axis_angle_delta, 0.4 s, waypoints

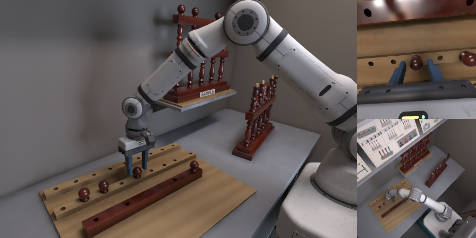R 604 266 60, 0 0 -100, 12 99 0, 47. Base. Camera 94 684 494, 59 -72 -36, -76 -65 6

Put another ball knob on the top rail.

position: 0.0 0.0 -1.5; rotation: 0.62 -0.79 -0.04 0.1
